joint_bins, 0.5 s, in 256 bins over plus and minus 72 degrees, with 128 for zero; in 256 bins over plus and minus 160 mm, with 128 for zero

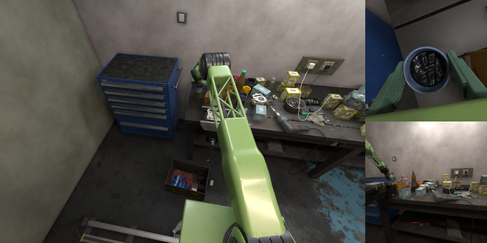R joints -15 74 57 -24 23 -140, 1190 257 114, 47 -4 -88, -9 -100 0, 68. Torso joints 878. Base. Camera 17 208 995, 64 11 -76, 17 -99 0

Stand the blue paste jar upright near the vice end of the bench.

128 129 127 129 129 126 205 128 128 128 128
